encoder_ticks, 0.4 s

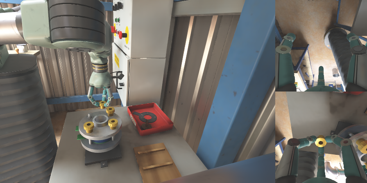R joints 102 48 -115 120 -116 85 -8, 422 -233 128, 0 0 -100, -60 -80 0, 26, tips 0 -23 145, 18 10 145, -17 10 145. L joints 117 46 -97 110 -108 117 -53, 439 221 329, 0 0 -100, 21 -98 0, 142, tips 0 82 147, 71 -41 147, -71 -41 147. Torso joints 386. Base. Camera 235 -782 462, 51 74 -43, 84 -54 5
3210,2598,735,3417,726,3020,1958,26,0,-23,145,18,10,145,-17,10,145,3374,2570,948,3303,821,3380,1447,142,0,82,147,71,-41,147,-71,-41,147,386,0,0,2048

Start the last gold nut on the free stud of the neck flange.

3335,2661,662,3487,781,3018,1305,12,0,-11,140,4,0,138,-4,3,138,3374,2570,948,3302,821,3380,1447,142,0,82,147,71,-41,147,-71,-41,147,386,0,0,2048
